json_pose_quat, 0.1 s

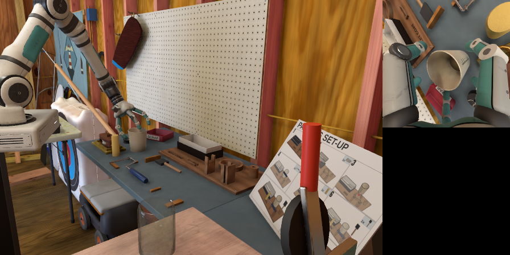R 486 257 98, 47 -31 -83, -23 86 -45, 124, tips 0 -70 146, 66 -22 147, 41 56 147, -41 57 146, -66 -22 147. Base. Camera 462 -1102 480, 20 94 -26, 98 -21 2
{"arm": {"position": [0.486, 0.257, 0.098], "rotation": [0.213, -0.168, 0.941, -0.203], "gripper": 0.124, "thumb": [0.000, -0.070, 0.146], "index": [0.066, -0.022, 0.147], "middle": [0.041, 0.056, 0.147], "ring": [-0.041, 0.057, 0.146], "little": [-0.066, -0.022, 0.147]}, "base": [0.000, 0.000, 0.000]}

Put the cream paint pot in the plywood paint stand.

{"arm": {"position": [0.493, 0.253, 0.073], "rotation": [0.212, -0.168, 0.941, -0.204], "gripper": 0.117, "thumb": [0.000, -0.065, 0.146], "index": [0.063, -0.021, 0.147], "middle": [0.039, 0.053, 0.147], "ring": [-0.039, 0.053, 0.146], "little": [-0.063, -0.021, 0.147]}}
